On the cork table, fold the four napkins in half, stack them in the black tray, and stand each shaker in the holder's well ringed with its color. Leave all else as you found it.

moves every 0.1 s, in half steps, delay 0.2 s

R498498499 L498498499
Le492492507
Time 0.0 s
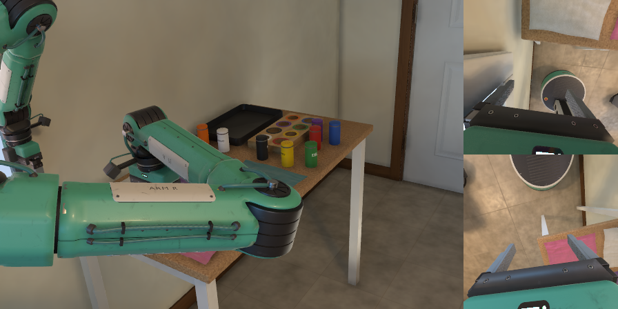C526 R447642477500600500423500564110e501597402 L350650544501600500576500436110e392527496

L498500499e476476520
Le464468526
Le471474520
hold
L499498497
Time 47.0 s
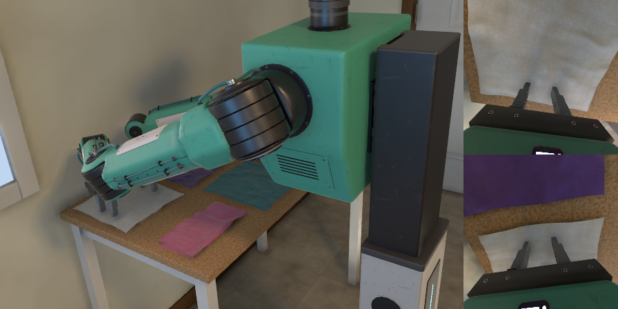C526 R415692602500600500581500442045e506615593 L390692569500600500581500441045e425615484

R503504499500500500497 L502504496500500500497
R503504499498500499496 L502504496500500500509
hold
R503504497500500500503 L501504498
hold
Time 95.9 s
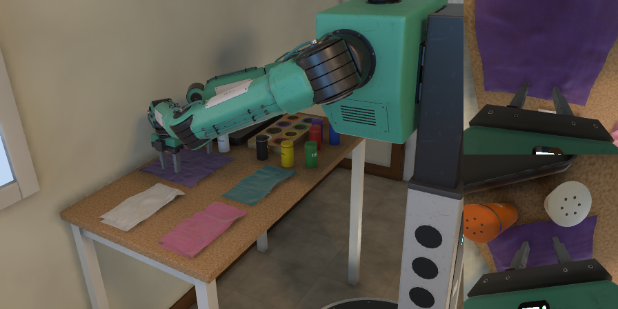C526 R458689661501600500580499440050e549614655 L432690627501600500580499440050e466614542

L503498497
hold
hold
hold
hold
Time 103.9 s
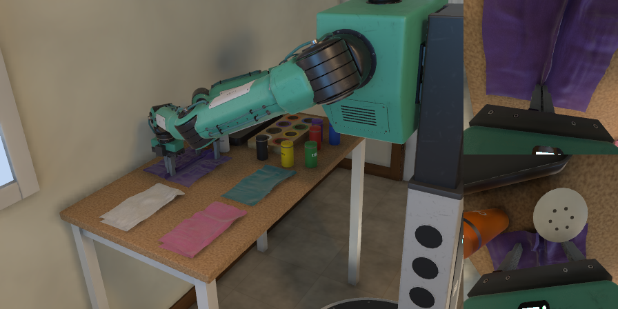C526 R461692659500600500580500440086e553616657 L432693628501600500581499441002e468615544

hold
R503500499500500500505
hold
R503500499500498500505
hold
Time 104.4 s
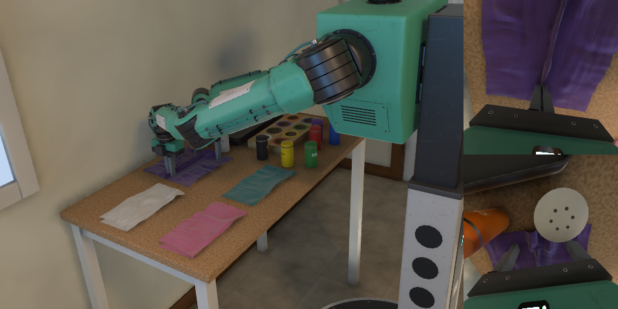C526 R461692659500600500580500441094e553616657 L432693628501600500581499441002e468615544

R503500499500500500505
hold
R501500498500500500504
hold
R503500499500498500500
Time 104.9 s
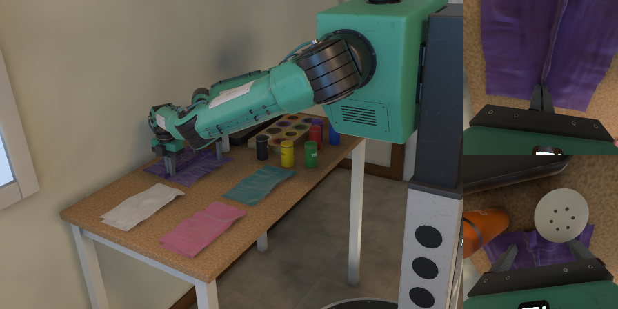C526 R461692659500600500581500441107e553616657 L432693628501600500581499441002e468615544

hold
R501498498
R501492498
R501486498
R503480499
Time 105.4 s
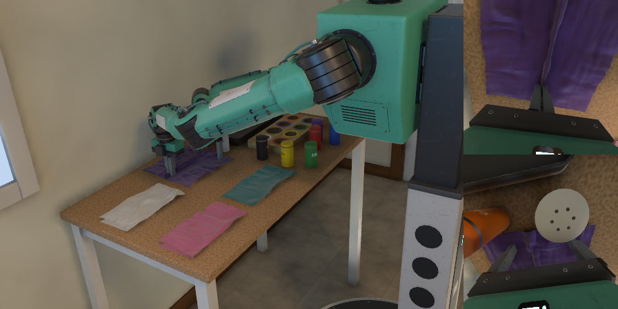C526 R461692659500600500581500441108e553616657 L432693628501600500581499441002e468615544

R503478499500500500483
R497480501
R494486499500500500475
R489490500
R488492503500500500483
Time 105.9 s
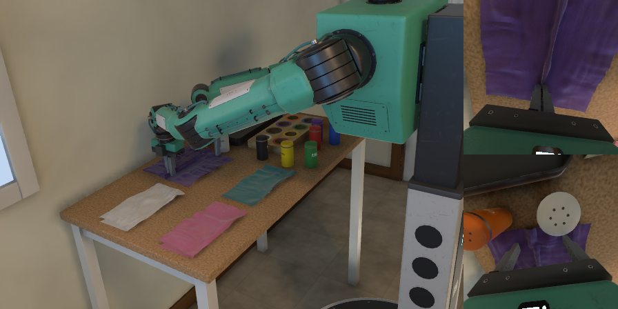C526 R460687660500600500581500442072e552614658 L432693628501600500581499441002e468615544

R489492504
R493494501
R496496500
hold
hold
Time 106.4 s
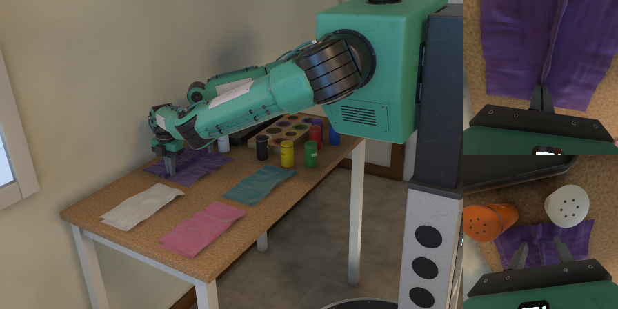C526 R458686660500600500581500442055e549613656 L432693628501600500581499441002e468615544

hold
R503504497500500500497
R502510496500502500494
R502516495
R502520495500502500497
R502520496
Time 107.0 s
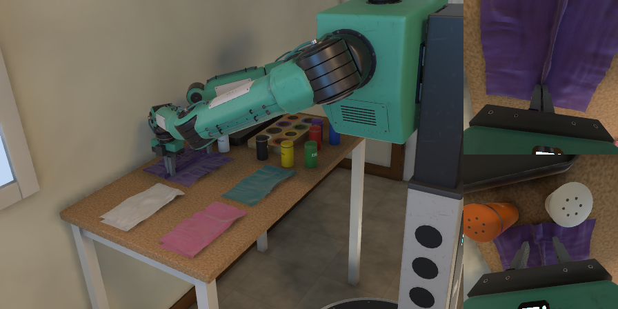C526 R458688660500600500581500441049e549614655 L432693628501600500581499441002e468615544

R500514496500502500500
R502508496
hold
hold
hold
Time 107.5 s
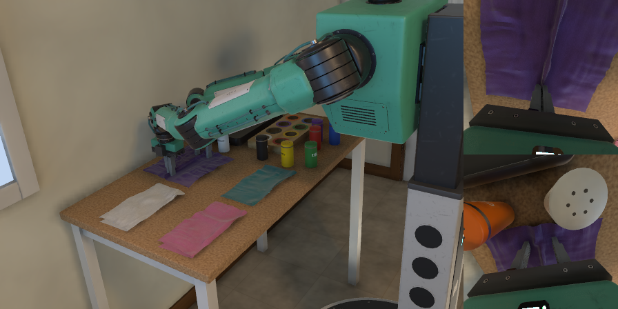C526 R457692660500600500580500440047e548615653 L432693628501600500581499441002e468615544

R503500499500500500495
hold
hold
hold
R503500497500500500496
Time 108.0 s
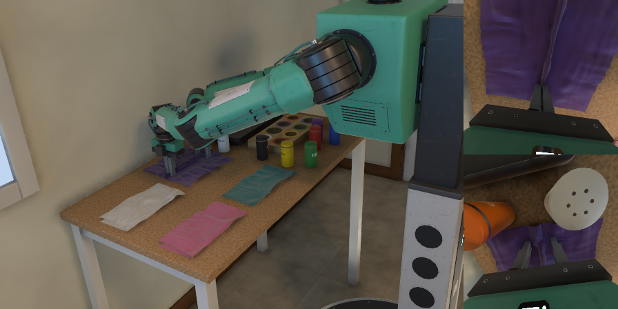C526 R457692660500600500580500440042e548615653 L432693628501600500581499441002e468615544

hold
R503500497500500500495
hold
R503498499498498499495
hold
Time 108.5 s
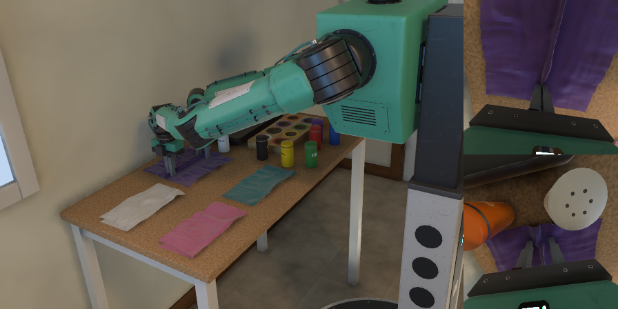C526 R457692660500600500580500440029e549615653 L432693628501600500581499441002e468615544

R503498499500500500496
hold
R503498499500500500495
hold
R503498499500500500496
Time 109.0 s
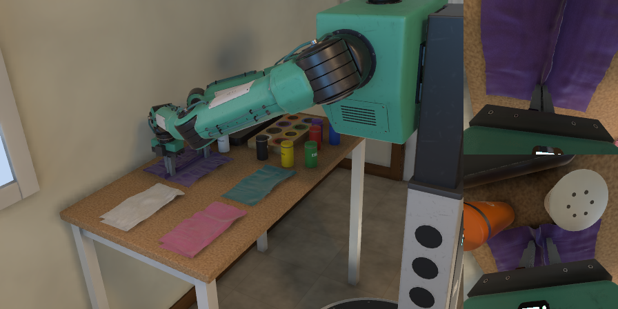C526 R457692660500600499580500441020e548615653 L432693628501600500581499441002e468615544

hold
R503498497500498500493
hold
R503500499501500498495
hold
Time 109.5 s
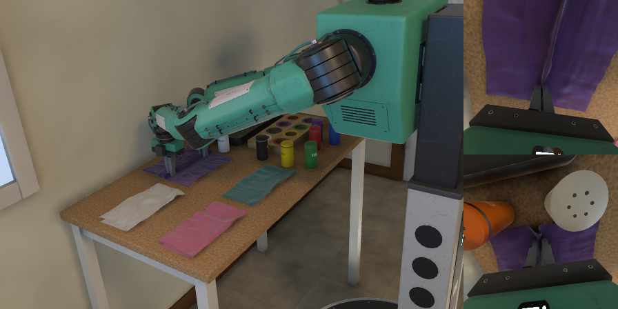C526 R458692660500600499581500441008e549615653 L432693628501600500581499441002e468615544

R503500499500500500500
hold
hold
hold
R503496499 L502498496e502492505
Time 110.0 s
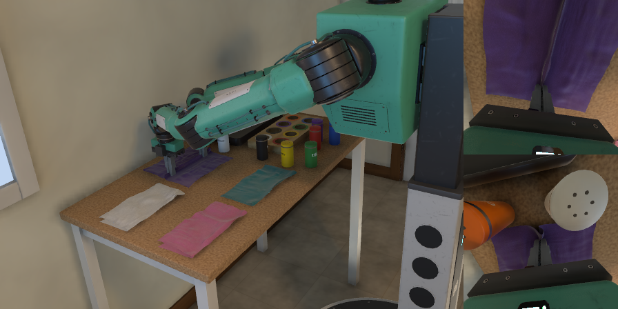C526 R457692660500600499581499441002e548615653 L432693628501600500581499441002e468615544

R503492499 L502494496
R503488499 L502488496
R503484499502500501500 L503482497501500503500
R503478499 L503476497
R501472498 L501472498500500500500
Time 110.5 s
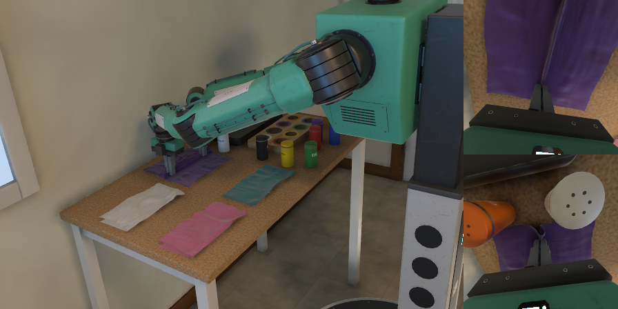C526 R457690660500600500581500441002e549615654 L432691627500600500581500441002e467614543

R500468500 L498466499
R499464502 L500464500
R499460502e495478506 L499462502
R497460501e491476505 L497460501
R497460503 L497458501
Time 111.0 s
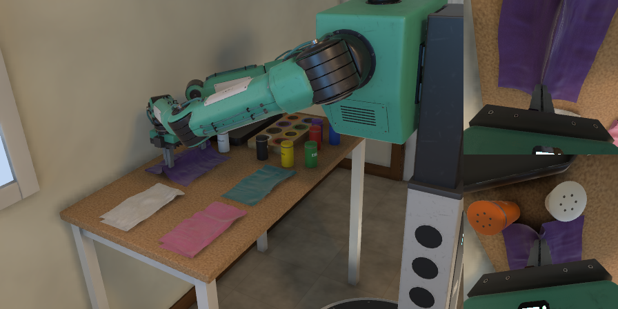C526 R457681660500600500581500441002e549611657 L431682628500600500581500441002e464611541

R494458504 L494456504
R493458506 L491454505
R492458507 L490454507
R490458508 L490454507
R488462508 L488456508
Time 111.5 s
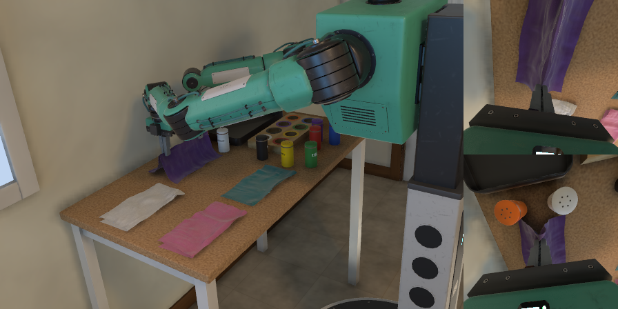C526 R454670662500600500581500441002e548606659 L429670630501600500581499441002e462606542

R490466508 L488464508
R490470507 L490468508
R492478507 L490476507
R490484507 L490482507
R490486507 L490486507
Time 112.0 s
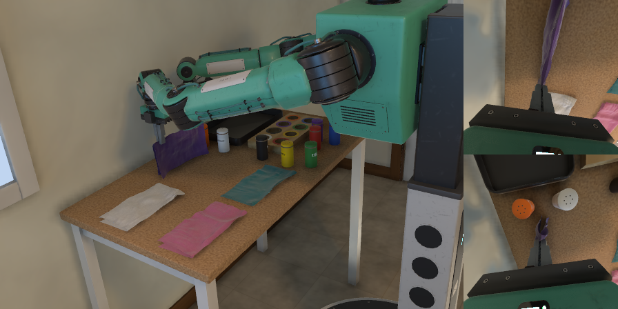C526 R451664664500600500581500441002e545601657 L426663632501600500581499441002e462601546

R490488507 L491488505
R493490506 L494490504
R497492503 L497492501
R502498501501500503500 L500498500501500503500
R505504498502500505500 L503504497504500506500
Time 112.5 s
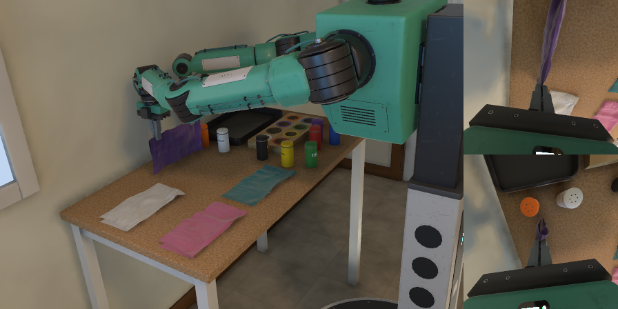C526 R448661666500600500581500441002e541599655 L423661634501600500581499441002e464598550

R508512497504500506500 L507512494504500506500
R507516494505500504500 L508516493505500504500
R510518493505500504500 L508518493505500504500e496510489
R510518492504500506500 L509518491504500506500
R512516492504500506500 L513516491504500506500
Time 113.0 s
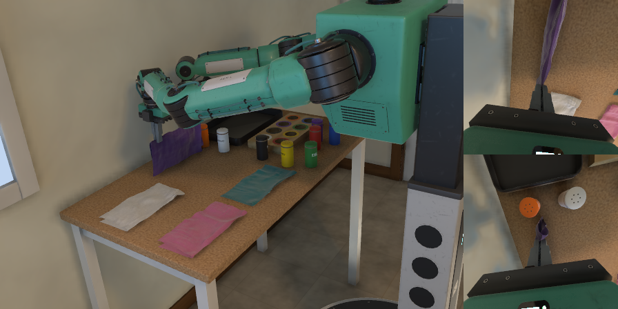C526 R449665665495600504581506441002e545602657 L424665633495600503581506441002e462601545

R515514491506500507500 L516514490506500507500
R519512487505500509500 L520514485506500507500
R523512484505500509500e526514520 L523514482506500507500
R525514483506500507500 L526514481506500507500
R526514481506500507500 L527516479505500509500
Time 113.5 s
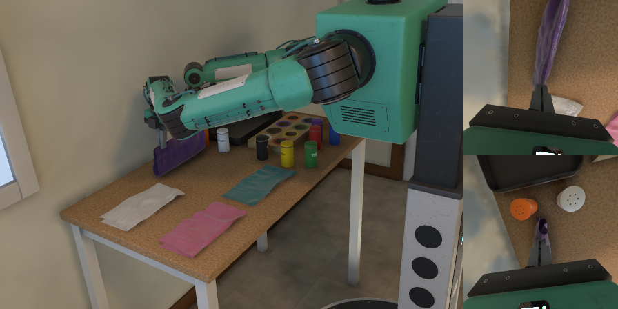C526 R453669663489599508580514442002e553607663 L428669630490599508580513442002e459607536

R526516481506500507500 L529516480506500507500
R526518481506500507500 L529518480506500507500
R528518482506500507500 L527518479507500508500
R529518480505500509500 L530522478507500510500
R530524478505500509500 L530524476507500510500
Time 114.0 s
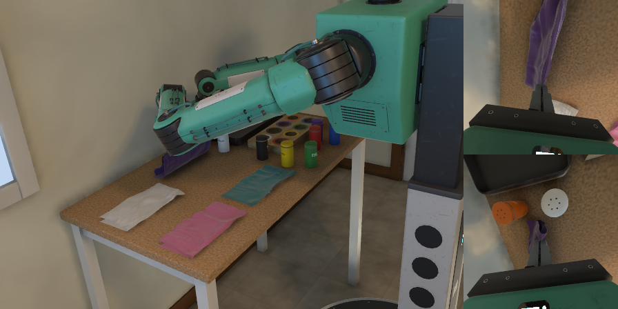C526 R460674658482598513579522443002e561611668 L435674625483598513579522443002e457612525

R530526478507500510500 L532526477505500509500
R530526478507500508500 L530526476506502507500
R529524480507500508500 L532526477506502507500e501516474
R529522480506500507500 L530524478507500510500e501514474
R529520480505500509500 L530524478507500510500
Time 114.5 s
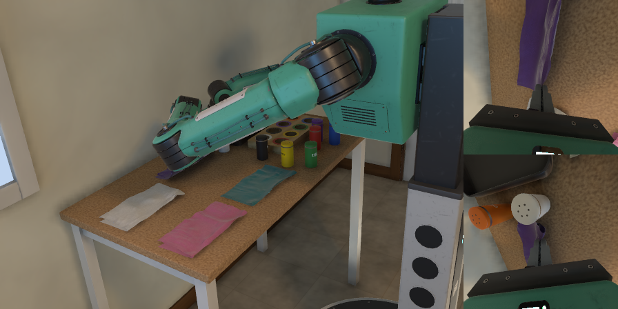C526 R467681653475595518577531444002e569617670 L443681619475595518577531444002e457618516

R529520480506500507500 L530522478506500507500
R530520478506500507500 L531520479505500504500
R530518478504500506500 L530520478504500506500
R529518480505500504500 L527518479504500506500
R522512486505500504500 L523514484503500503500
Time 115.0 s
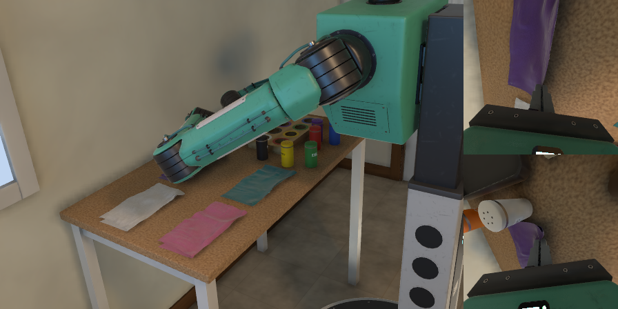C526 R475687647468592523574539446002e577622671 L450687614469592523575539446002e458622509

R514508489503500503500 L517508488503500503500
R507502494501500503500
hold
hold
hold
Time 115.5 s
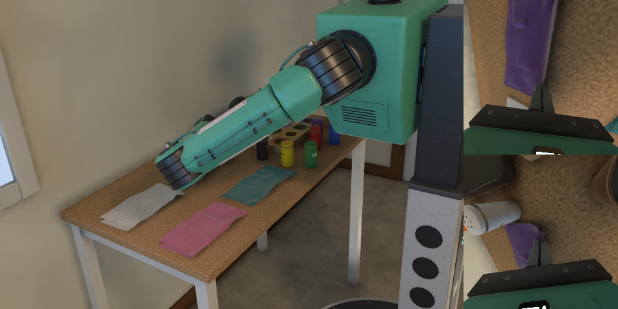C526 R478689645466591525573542447002e579624671 L454690611467591525574541446002e459624506

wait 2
R503498499500500500510 L503498497502500501510
R503498497500500500513 L503498497502500501514
R506496496 L504496495
R506496496502500501506 L506494496499500502505
R506496496 L506494496
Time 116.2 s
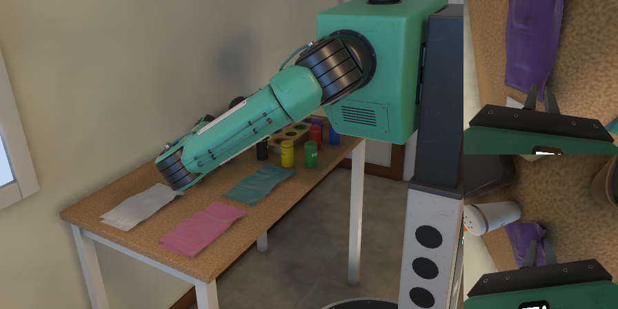C526 R478689645466591524573542447015e579624672 L454690611466591525573542447016e459625506

R506494496500500500505 L508496497500500500506
R506492496 L506494496
R507492494500500500503e498492504 L507492494
R507486494498500499500 L507484494497500497500
R507476494495500496500 L507478494496500494504
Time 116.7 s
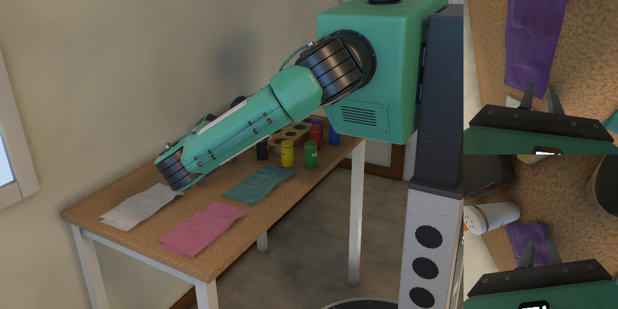C526 R480688644466591525573542447029e580623672 L456688610466591525573542447027e459624505

R507466494494500493500 L506468496496500494500
R507460494494500493504 L509460495496500494500
R508460493496500494500 L510458493494500493500
R510460492496500494500 L510460492494500493503
R517462488495500491500 L517464488494500493500
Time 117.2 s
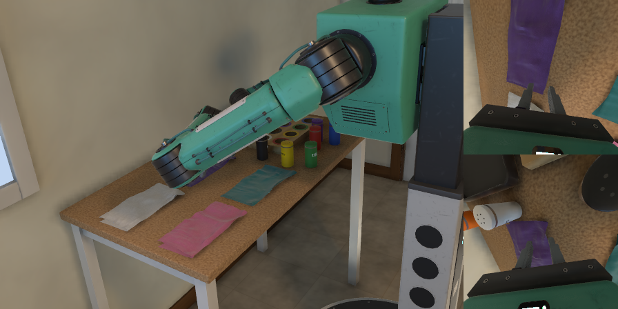C526 R481681643470593521575537445033e579619674 L457681609471593522575537445031e457621505

R525466483492500490503 L524468480493500490500
R536468474492500490500 L533468475492500490500
R542468471492500488500 L539468472492500490503
R543472469492500488500 L543470469492500490500e493488497
R540474470491500487500 L542476471491498487500
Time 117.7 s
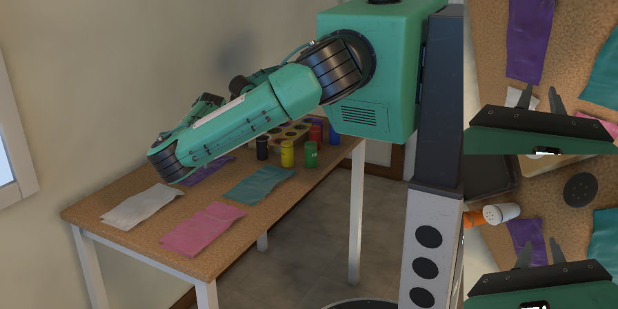C526 R488671637479597515578526443036e580616676 L464671604479597515578526443037e455618504

R533482475491500487500 L533482475491500487500
R523488482492500490503 L523488482492500490500
R514494489 L513492491494500493500
hold
R503498499
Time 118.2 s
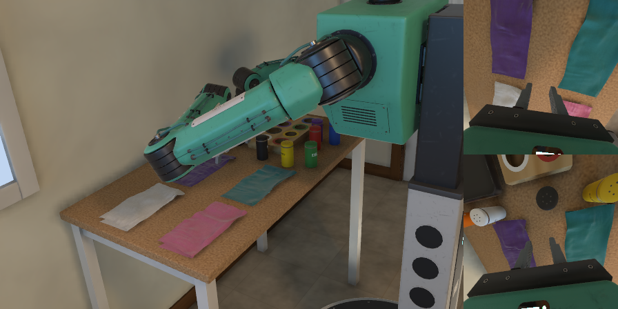C526 R496667632488599508580515442039e581616677 L471667598488599508580514442037e454616504

hold
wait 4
R500500500
hold
hold
hold
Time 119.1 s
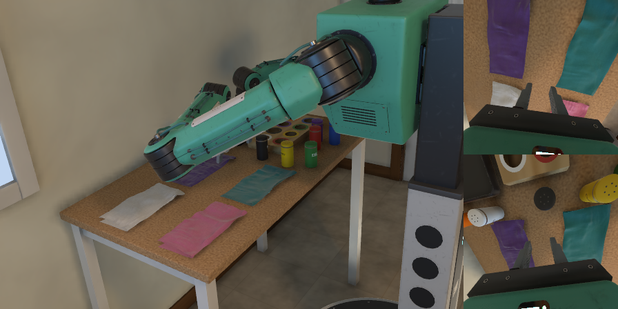C526 R496667632488599508580514442039e581616677 L472667598489599508580513442037e454616504

R510500492499500497500 L510502492
R523504484497500497497 L523504484499500497500
R539508472497500497500e512504503 L536508473497500497500
R553512465497500497500 L549512465497500497500
R564516456497500497500 L562516455497500497500
R571520449497500497500 L568518452497500497497
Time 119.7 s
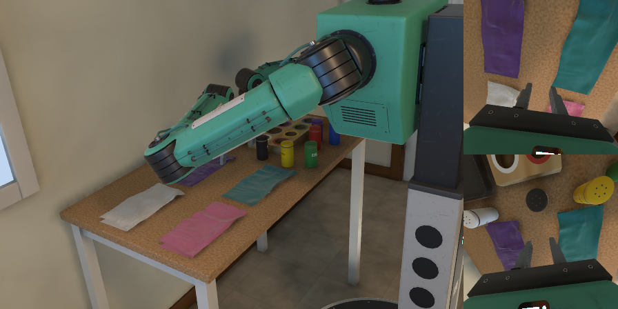C526 R501668628490599507580512442036e583617678 L477669595491599507580511442037e455619501

R575522446498500495500 L571522449496500494497
R574522448498500495497 L569524448
R570524452497500497500 L566524451497500497500
R564526456495500496500 L561524457497500497500
R549524465 L547524469497500497500
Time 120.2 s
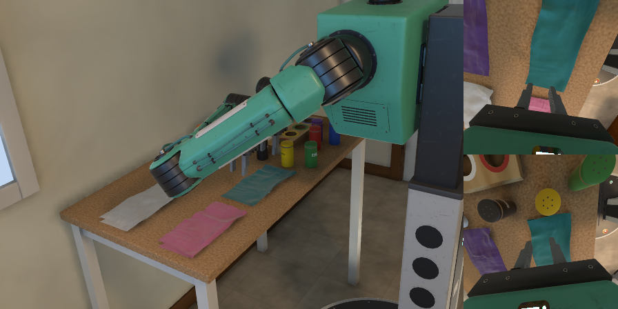C526 R520674615494600504581507441033e591624677 L495675582494600504581507441034e459625495

R536524474497500497500 L536524474495500496500
R523526484 L521526483497500497500
R513528491499500497500 L512526492499500497500
R507528494499500497500 L507528494
R506528496 L507528494
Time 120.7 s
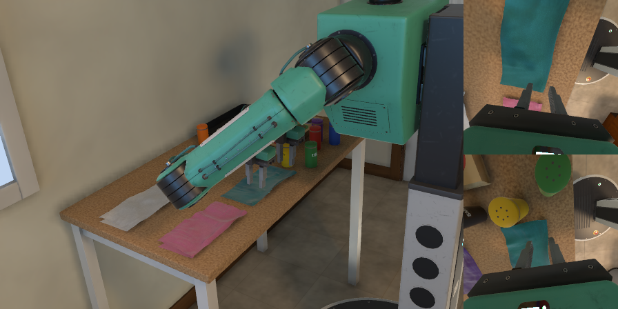C526 R530682608497600502581504441033e595628675 L504682575498600502581503441034e462630492

R506522496 L506524496499500497500
R506516496499500497500 L503516497
hold
hold
R500498500
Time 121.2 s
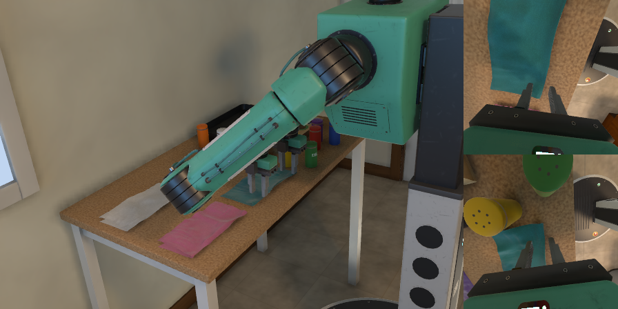C526 R531687607499600501581502441033e596630673 L505688574499600501581501441034e463632491

L503498499
hold
hold
hold
L503500499
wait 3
R501504498 L502504501
R501510498 L502508501e498496504
R501512498 L503512499
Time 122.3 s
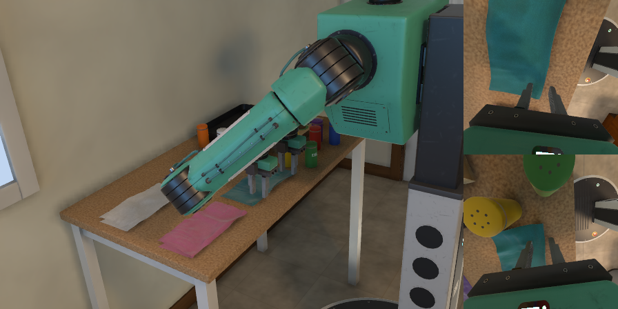C526 R531687607499600501581502441033e596630673 L506688574499600501581501441034e463632491

R500512500 L501514498
R502512501 L502514496
R503510499 L501510498
R503508499 L501506498
R501506498500500500496 L502504501500500500495
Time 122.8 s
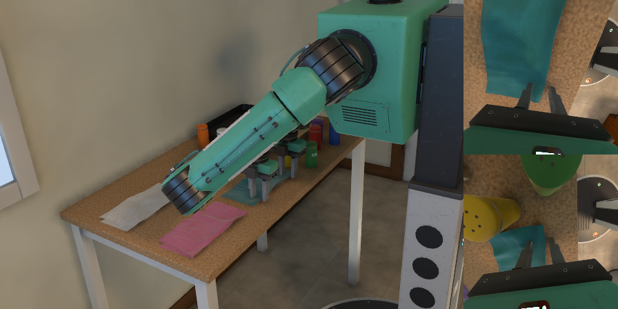C526 R531691608499600501581501441033e597631673 L506692574499600501581501441034e464632491

R500502500 L500502500
R499500502498500499495 L497500501498500499491
R497500503 L497498503
R497500503 L497498503
hold
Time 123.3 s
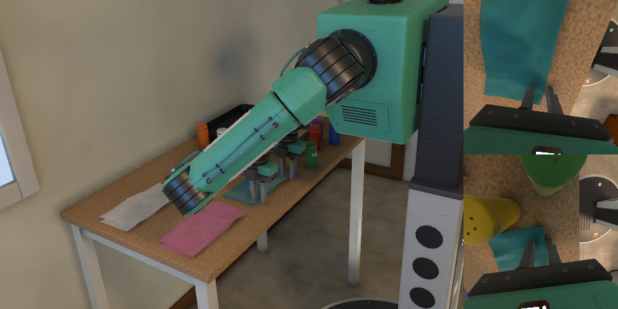C526 R531692608499600500581501441024e597631673 L505693574500600500581500442024e464632491

hold
hold
R500500500500500500497 L500500500501500498497
R497500501498500499494 L499500502499500497494
R497500501
